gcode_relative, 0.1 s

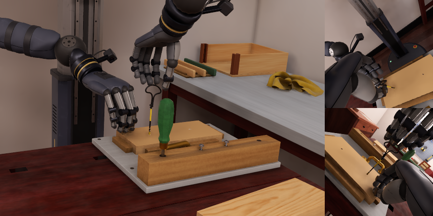R 433 -93 36, 36 14 -92, 86 32 39, 0, tips 15 42 123, 21 56 125, 4 55 125, -12 57 121, -28 58 110. L 466 -34 142, -2 0 -100, 100 6 -2, 29, tips 15 -25 124, 21 -69 125, 4 -69 125, -13 -69 121, -28 -71 109. Base. Camera 1334 -536 391, -82 49 -29, 49 87 7

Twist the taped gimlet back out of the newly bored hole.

T1 G91 G1 X0.0 Y0.0 Z0.0 A0.0 B0.0 C0.0 S18.4
T2 G91 G1 X-0.3 Y0.1 Z-7.7 A0.0 B0.0 C0.0 S19.1
